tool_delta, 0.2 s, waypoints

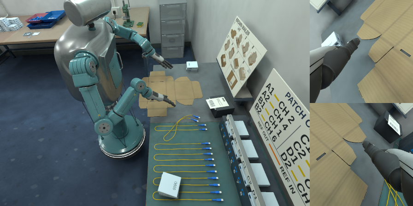R -38 769 685, -6 100 1, 100 6 1, 28, tips 56 104 75, 26 141 101, 4 153 102. L -23 769 1086, -7 100 0, -100 -7 6, 28, tips 56 -104 75, 26 -141 100, 4 -153 102. Base. Camera 1621, -5 73 68, 100 7 0

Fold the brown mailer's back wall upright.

R519493511491502490500t499501500i500503496m500500500 L492482507507503515501t501500500i500497496m500500500 B500500500
